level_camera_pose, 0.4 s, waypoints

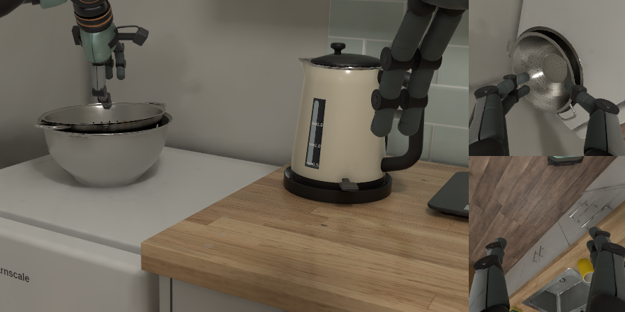R 145 109 446, 0 100 0, -26 0 96, 126, tips 0 -75 146, 12 74 147, -12 74 147. L -219 216 1235, 5 82 57, -7 57 -82, 55, tips 0 37 145, 12 -35 146, -12 -35 146. Camera 1271, 1 27 96, 100 -2 0
R536527362500600500474500596126t500500500i500500500m500500500 L445554559505582557493557418055t500500500i500500500m500500500

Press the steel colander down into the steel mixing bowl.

R536527361500600500474500596126 L446555559505582557493557418056
